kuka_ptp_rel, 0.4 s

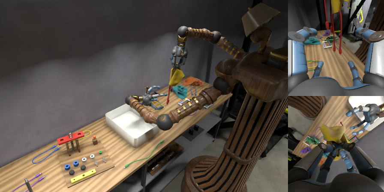R joints -3 108 -79 88 107 -101 86, 516 232 527, 1 0 -100, 99 14 1, 7, tips 0 -4 177, 12 7 179, 2 23 173, -12 9 179. L joints 79 60 -91 81 142 -97 38, 554 349 252, -20 -97 -12, -71 6 70, 159, tips 0 91 179, 89 0 179, 0 -87 179, -85 0 179. Torso joints 398. Base. Camera -479 1331 1170, 66 -52 -54, -59 -81 5

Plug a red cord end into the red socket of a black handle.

R: PTP_REL {A1 0.01, A2 -0.08, A3 -0.05, A4 0.06, A5 -0.06, A6 0.07, A7 0.02}
R: GRIP(0.6)
L: PTP_REL {A1 0.84, A2 -0.57, A3 -1.35, A4 3.44, A5 -0.39, A6 2.77, A7 0.90}
L: GRIP(129.5)
L: SET_thumb({thumb_x 0.0, thumb_y -11.5, thumb_z 0.0})
L: SET_index({index_x -14.6, index_y 0.0, index_z -0.3})
L: SET_middle({middle_x 0.0, middle_y 15.3, middle_z -0.3})
L: SET_ring({ring_x 14.8, ring_y 0.0, ring_z -0.1})
SET_torso({t1 1.1})
